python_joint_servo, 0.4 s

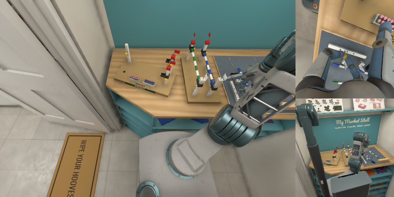R joints 61 -17 9 116 0 55 -15, 381 -376 85, 0 0 -100, 87 -48 0, 9, tips 0 -14 157, 118 0 143, 0 14 157, -114 0 146. Torso joints 578. Base. Camera 7 159 673, 50 -3 -87, -5 -100 0
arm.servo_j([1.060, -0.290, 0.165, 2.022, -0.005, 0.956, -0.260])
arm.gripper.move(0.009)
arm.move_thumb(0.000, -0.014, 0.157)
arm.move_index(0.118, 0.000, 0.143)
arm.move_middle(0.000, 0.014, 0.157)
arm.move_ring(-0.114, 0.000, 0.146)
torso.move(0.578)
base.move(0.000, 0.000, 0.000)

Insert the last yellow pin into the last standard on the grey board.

arm.servo_j([1.057, -0.288, 0.179, 2.013, -0.007, 0.952, -0.256])
arm.gripper.move(0.000)
arm.move_thumb(0.000, -0.012, 0.157)
arm.move_index(0.119, 0.000, 0.143)
arm.move_middle(0.000, 0.011, 0.157)
